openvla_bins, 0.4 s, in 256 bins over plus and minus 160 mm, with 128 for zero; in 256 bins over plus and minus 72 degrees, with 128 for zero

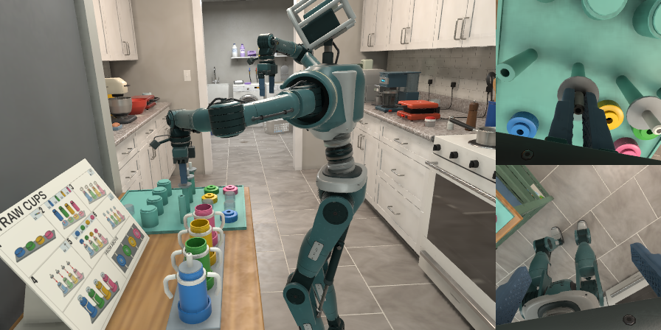R 85 -320 1500, 4 95 30, 39 -29 87, 110. L -219 49 1175, 3 95 30, -10 -30 95, 11. Base. Camera 522, -3 -95 -30

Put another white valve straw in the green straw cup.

128 128 128 128 128 128 255 128 116 124 128 128 128 0 128 128 128
